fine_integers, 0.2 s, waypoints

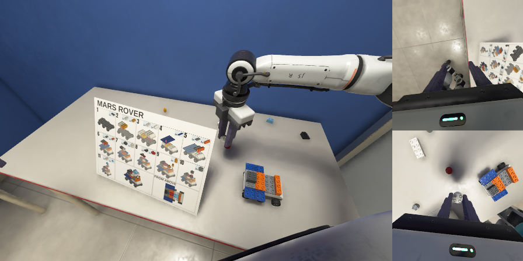R 455 -208 143, 1 1 -100, -98 -20 -1, 30. L 360 330 308, 0 0 -100, 87 -50 0, 70. Base. Head -15 47. Camera 147 -21 560, 66 -18 -73, -26 -97 0
45470,-20817,14347,-24305,19759,-53,3040,36019,32952,30793,27169,15719,-47,6984,0,0,0,-2616,8210

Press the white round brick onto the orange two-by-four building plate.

40590,-23536,14200,-21882,22535,13,0,36018,32952,30801,27178,15724,-23,6984,-1,1,0,-2598,8212
